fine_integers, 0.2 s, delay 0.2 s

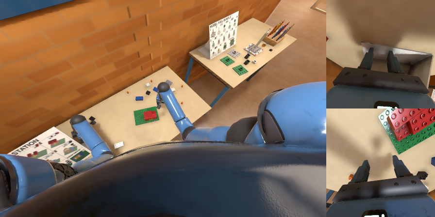R 480 -102 806, 0 0 -100, 38 92 0, 67. L 360 534 760, -22 45 -87, -89 -45 0, 40. Base. Camera 89 -15 1571, 43 -9 -90, -22 -98 0
47954,-10205,80631,6132,30798,52,6651,36015,53394,76035,-23795,14671,6373,4036,0,0,0

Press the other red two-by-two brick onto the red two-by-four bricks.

48007,-10144,80595,6132,30804,35,6651,35512,54374,75609,-23831,14696,6349,4040,4,-13,-7
